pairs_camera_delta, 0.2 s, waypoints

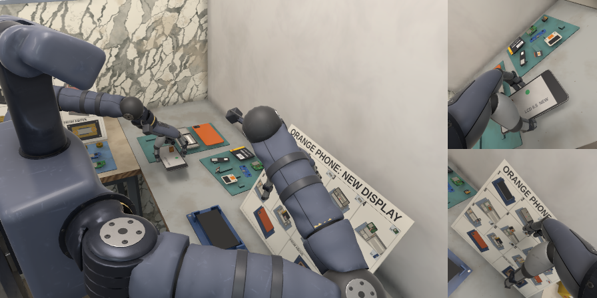R 137 82 824, -2 84 54, 78 -33 54, 96, tips 15 -12 123, 21 106 124, 4 106 125, -13 107 122, -28 104 102. L -180 23 1232, -1 84 55, -90 23 -36, 70, tips 15 -4 124, 24 -88 125, 6 -89 125, -10 -42 56, -22 -42 51. Base. Camera 749, 2 -84 -54

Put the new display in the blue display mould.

R: position x=+0 y=+0 z=+0 | L: position x=+27 y=+27 z=-41 rotation rx=-0.1 ry=+0.0 rz=+0.3 grip=-14 thumb thumb_x=+0 thumb_y=-11 thumb_z=+0 index index_x=+0 index_y=+6 index_z=+0 middle middle_x=+0 middle_y=+4 middle_z=+0 ring ring_x=+0 ring_y=+0 ring_z=+0 little little_x=+1 little_y=+1 little_z=+0 | base forward=+0 left=+0 turn_left=+0.0
